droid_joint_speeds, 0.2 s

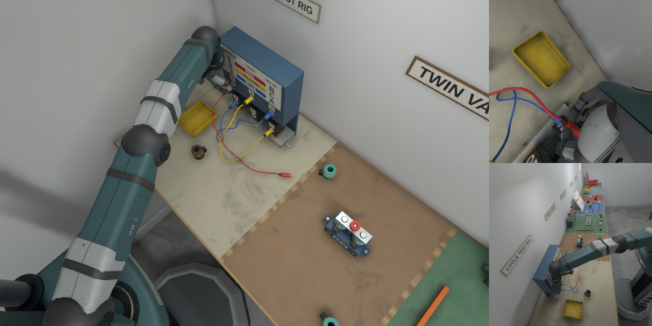R joints -29 74 26 67 -65, 699 323 1008, 19 -52 -84, 6 86 -51, 2, tips 17 33 108, 21 56 106, 6 45 63. Torso joints 727. Camera 322 -241 1803, 26 37 -89, 72 -69 -8

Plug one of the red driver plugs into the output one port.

[0.00, 0.23, -0.44, 0.23, -0.09, 1.00, 0.000, 0.000, 0.000, 0.000, 0.000, 0.000, 0.000, 0.000, 0.000, 0.000]
